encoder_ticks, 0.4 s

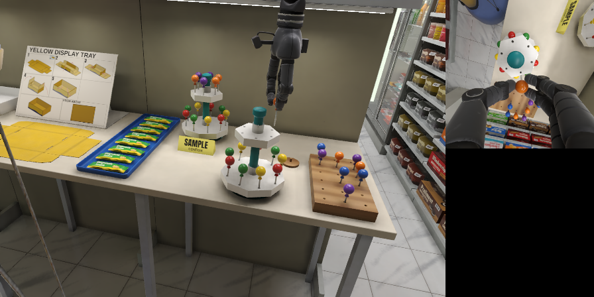R joints 67 112 -86 123 -70 -3 111, 308 -726 230, 1 0 -100, 99 -17 0, 16, tips 0 -19 176, 15 19 178, -15 20 178. Torso joints 889. Base. Camera -384 -432 464, 87 -19 -46, -19 -98 5
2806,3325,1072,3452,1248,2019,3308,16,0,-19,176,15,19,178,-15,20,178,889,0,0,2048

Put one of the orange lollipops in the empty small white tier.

2803,3323,1067,3454,1255,2013,3311,1,0,-8,172,15,10,174,-15,11,175,889,0,0,2048
